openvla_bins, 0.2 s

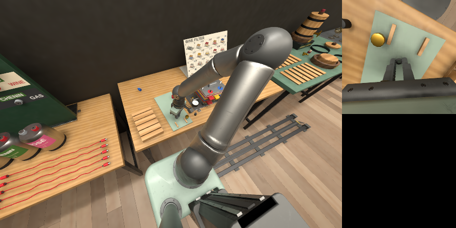R 44 14 777, 0 56 83, -59 67 -45, 14. Base. Camera 677, 0 -56 -83

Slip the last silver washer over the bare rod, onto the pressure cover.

136 104 103 128 135 139 24 128 128 128
